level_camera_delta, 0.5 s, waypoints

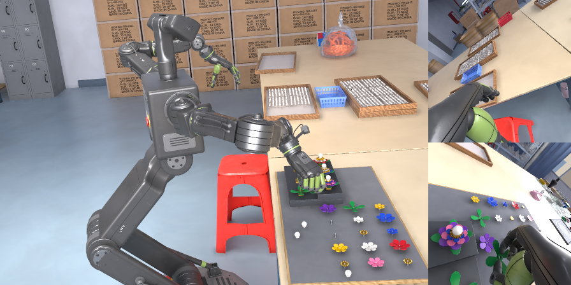R 241 742 1455, 0 100 0, 67 0 -74, 4, tips 18 32 107, 19 59 110, 7 43 69, -10 41 61, -21 40 56. L 0 560 2230, 0 100 0, -98 0 -21, 96, tips 15 12 123, 21 -106 124, 4 -106 125, -13 -107 122, -28 -104 102. Base. Camera 815, -3 35 94, 100 9 0

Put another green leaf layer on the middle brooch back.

R475498621500498501496t500503498i501494497m500500500r500500500l500500500 L500500501 B500500500
